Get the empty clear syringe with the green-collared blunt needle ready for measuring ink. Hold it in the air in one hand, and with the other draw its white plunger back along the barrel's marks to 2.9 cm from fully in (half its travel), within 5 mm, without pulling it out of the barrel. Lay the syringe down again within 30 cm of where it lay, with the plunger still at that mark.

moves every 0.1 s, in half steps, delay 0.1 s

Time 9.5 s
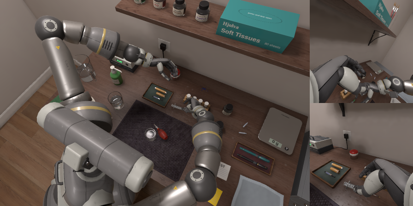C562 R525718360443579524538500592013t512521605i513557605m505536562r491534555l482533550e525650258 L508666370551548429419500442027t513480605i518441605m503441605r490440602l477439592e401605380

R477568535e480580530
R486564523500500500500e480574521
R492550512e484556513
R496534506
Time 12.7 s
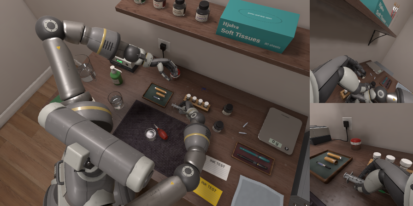C562 R521740368443579523538500592006t513526605i513553606m505536562r492534555l482533550e518678266 L508666370551548429419500442027t513480605i518441605m503441605r490440602l477439592e401605380

Rt500506498i501495498m500500499r500500499l500500499
Rt500506497i501494498m500500497r500500497l500500498
R500500500t500509497i501492498
R499490498t500507498i501494499m500500497l501500498 L503506501
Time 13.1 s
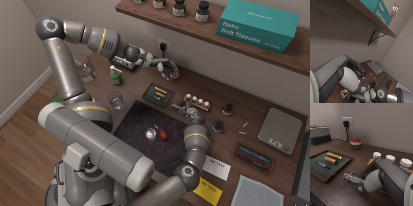C562 R521740368443579523538500592005t513527605i513553605m505537561r492534554l482533549e518678266 L508666370551548429419500442027t513480605i518441605m503441605r490440602l477439592e401605380

R499476496501502502500m500500497r500500498l501500498 L503512501
R498452494504510505500r500501498 L507524501
R497430488507520508500t501506499 L510536504500502500500
R507418474509528511500 L516552507
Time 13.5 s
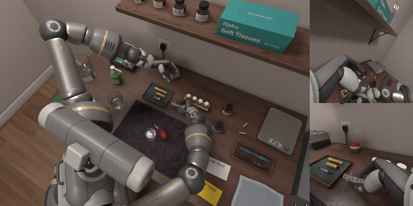C562 R520732367443577528543499590004t513528604i513553606m506537558r492534551l482533547e521672263 L510669370551548429419500442027t513480605i518441605m503441605r490440602l477439592e401608382

R516416464510532515500 L520566507
R527422455510532515500 L527580502
R537428446510532515500 L533586495
R542438442512532514500 L539576480
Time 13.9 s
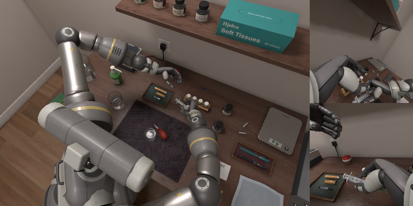C562 R525714359444568548564498577004t513528605i513552606m506537557r492534551l482533547e527651253 L515685371550548428418500442027t513480605i518441605m503441605r490440602l477439592e404626392

R544446443512532513500 L543558463500502500500
R534462456509528511500e513494435 L536536460
R523476471508522510500 L521518472
R509490486505512507500 L511504485
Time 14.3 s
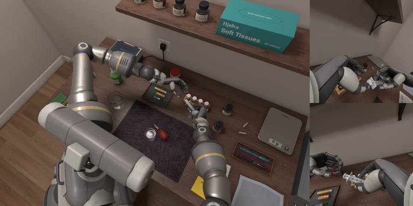C562 R533703349451559565580500561004t513528605i513552606m506537557r492534551l482533547e531644237 L522696364550548428418500443027t513480605i518441605m503441605r490440602l477439592e407654399

hold
R498500501
hold
hold
hold
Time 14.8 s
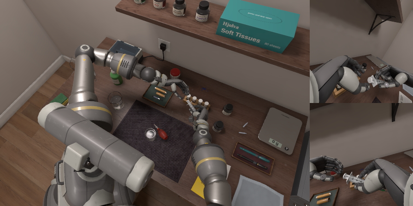C562 R534702347452557567582500558004t513528605i513552606m506537557r492534551l482533547e532646233 L523696363550548428418500443027t513480605i518441605m503441605r490440602l477439592e408657399

hold
L498502501
R501502502t502506498
hold
hold
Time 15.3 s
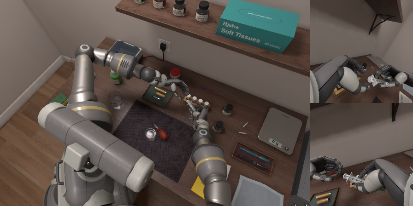C562 R534702348452557567582500558004t513528605i513553606m506537557r492534551l482533547e532646234 L523697363550548428418500443027t513480605i518441605m503441605r490440602l477439592e408657399

hold
L505502496
L509506490
R500500500 L514508486
